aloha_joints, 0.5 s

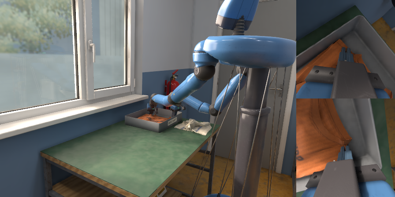R joints -17 24 88 -2 -99 6, 598 -63 30, 22 4 -97, 19 -98 0, 3. L joints -12 48 38 9 -49 -17, 801 31 32, 56 -24 -79, -43 -90 -3, 4. Torso joints 616. Base. Camera -673 1166 546, 79 -59 -20, -59 -80 2
[-0.216, 0.842, 0.664, 0.155, -0.862, -0.301, 0.04, -0.298, 0.418, 1.532, -0.028, -1.726, 0.102, 0.03, 0.616, 0.000, 0.000, 0.000]

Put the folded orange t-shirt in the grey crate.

[-0.207, 0.804, 0.837, 0.147, -0.997, -0.287, 0.00, -0.310, 0.377, 1.680, -0.031, -1.730, 0.082, 0.00, 0.616, 0.000, 0.000, 0.000]
